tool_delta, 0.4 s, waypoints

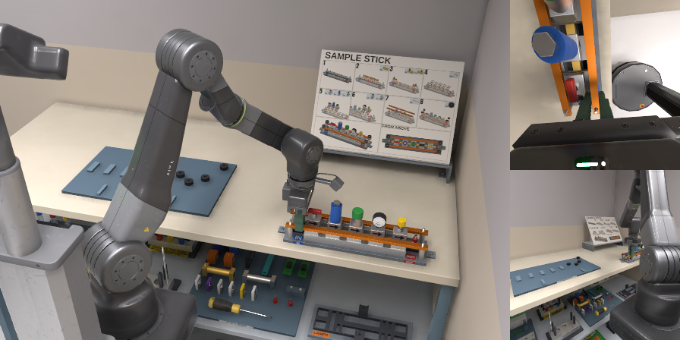R 107 878 1109, 0 100 0, -27 0 -96, 13. Base. Camera 933, -1 54 84, 100 1 0

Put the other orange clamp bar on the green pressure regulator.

R500499502500500500515 B500500500
